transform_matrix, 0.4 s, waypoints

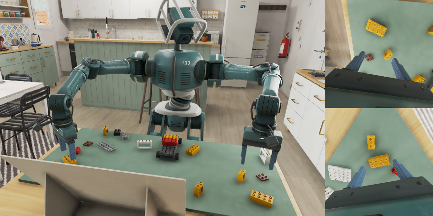R 612 -336 66, 0 0 -100, -53 -85 0, 78. L 581 366 107, -1 1 -100, -15 -99 -1, 77. Base. Camera 1256 180 546, -91 -19 -36, -21 98 1
right matrix: 0.846 -0.533 -0.002 0.612 -0.533 -0.846 -0.003 -0.336 -0.001 0.004 -1.000 0.066; gripper: 0.078
left matrix: 0.988 -0.153 -0.011 0.581 -0.152 -0.988 0.012 0.366 -0.012 -0.010 -1.000 0.107; gripper: 0.077
base: 0.000 0.000 0.000

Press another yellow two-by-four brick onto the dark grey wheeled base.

right matrix: 0.845 -0.534 0.004 0.613 -0.534 -0.845 -0.007 -0.336 0.007 0.004 -1.000 0.062
left matrix: 0.988 -0.153 -0.011 0.581 -0.153 -0.988 0.012 0.366 -0.012 -0.010 -1.000 0.107
